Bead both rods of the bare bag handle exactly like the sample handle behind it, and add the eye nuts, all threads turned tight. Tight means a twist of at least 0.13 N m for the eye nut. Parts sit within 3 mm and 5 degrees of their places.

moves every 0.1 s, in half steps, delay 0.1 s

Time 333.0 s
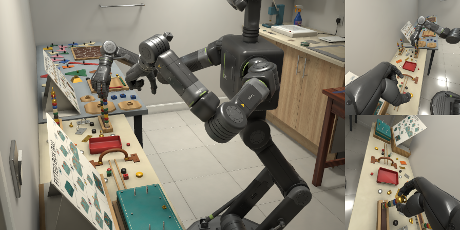C526 R424670669500600500474500403016t515530624i524560626m507561626r490540566l479539560e497650701 L480622560523592532584498446029t515484624i515422625m506456574r490459566l478461559e542625501

R502498501500506500500t501509497i499497498m500497497r500500497l500500497
R502498501500522500500t501512497i499495498m499495497l501500497
R502498501500542500500t501510497r500500497
R503498502500570500500i499495499m499494498r500500497l501501498
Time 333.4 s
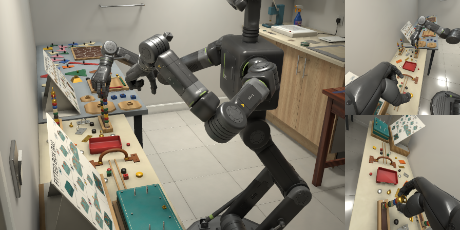C526 R424670669500600500469500405014t515531624i524560625m507562625r490540563l479539557e498652701 L480622560523592532584498446029t515484624i515422625m506456574r490459566l478461559e542625501

R503498502502590501500m500494498l501501498
R504498500500602500500r500500497l500500498e535556488
R503498499500604500500r500500497l500500498
R501500498500606500500
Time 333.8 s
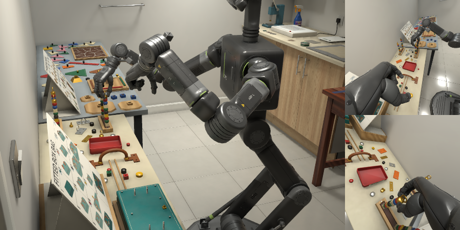C526 R424670669500600500423501436014t515531624i524559625m506561625r490540561l479540555e504662702 L480622560523592532584498446029t515484624i515422625m506456574r490459566l478461559e542625501

R500498500500604500500t502510497r500501497l500501498
R502498501500606500500
R502498501500606500500
R503498499503606499500r499501499l500501499e479484449
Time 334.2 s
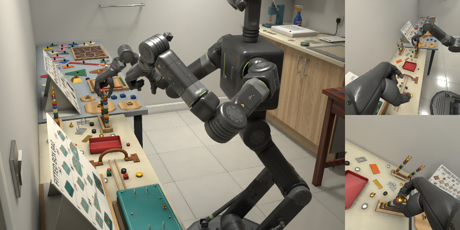C526 R424670669500600499400500502014t515531624i524559625m506561625r490541557l479541552e507667694 L480622560523592532584498446029t515484624i515422625m506456574r490459566l478461559e541625501

R501498498501604498500
R500498500501606498500e468462440
R500498500500602500500r500502499
R501496503503590499500e479464405
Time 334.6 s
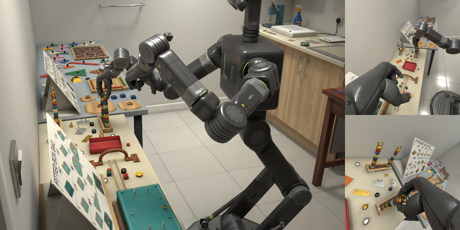C526 R424670668500600499426500568014t515531624i524559625m506561625r490542556l478542551e502663683 L480622560523592532584498446029t515484624i515422625m506456574r490459566l478461559e542625501

R503496502501570498500e492470394
R505498499501542498500
hold
hold
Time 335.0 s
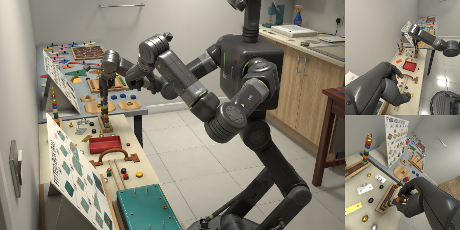C526 R424670668500600500468500595014t515531624i524559625m506561625r490543556l478542551e500657666 L480622560523592532584498446029t515484624i515422625m506456574r490459566l478461559e542625501

hold
hold
Rt501507499i499496499m500496499
R502498501498498499500t500502500i500499500m500499500
